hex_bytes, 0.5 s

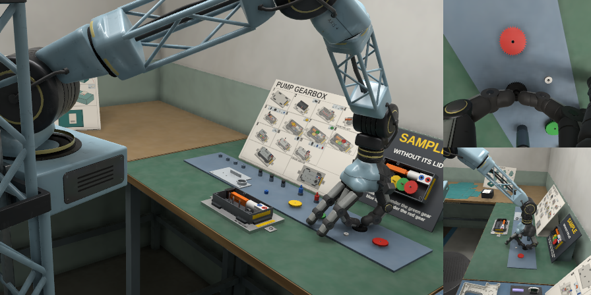R 377 561 1123, 1 100 0, -97 1 -24, 4, tips 0 -16 158, 30 117 163, 0 12 159, -30 118 162. Camera 579, 2 32 95, 100 -5 0

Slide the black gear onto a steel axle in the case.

75891E6587FE8028D7FF08008127FD8007668638007D97F480077585E
